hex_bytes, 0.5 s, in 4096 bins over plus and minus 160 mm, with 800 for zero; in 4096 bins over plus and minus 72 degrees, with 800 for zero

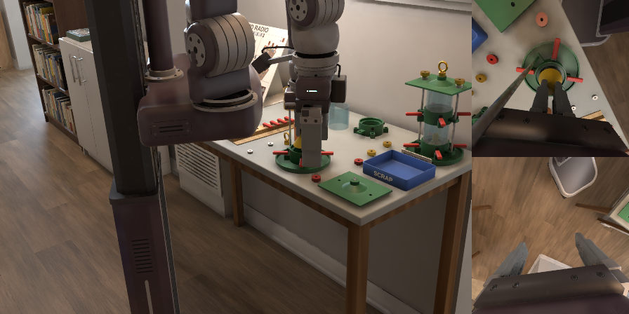R 108 355 796, 0 100 0, 24 0 97, 94. L 156 586 1420, 0 100 0, -99 0 16, 14. Base. Camera 686, -2 42 91, 100 6 0

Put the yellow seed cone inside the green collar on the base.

800800800800800800000800805893800800800E68800800800
